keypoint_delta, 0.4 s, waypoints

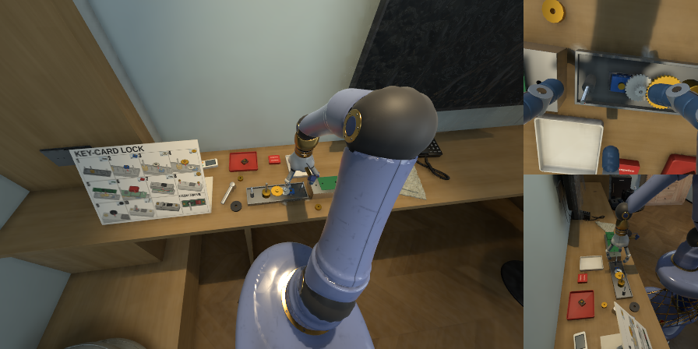R 141 594 458, 1 100 1, -96 0 28, 84, tips 0 -56 147, 40 23 147, -41 24 147. Camera 701, 0 78 63, 100 0 0

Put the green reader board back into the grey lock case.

R560500510467500511532500489t500517500i483491500m517491500
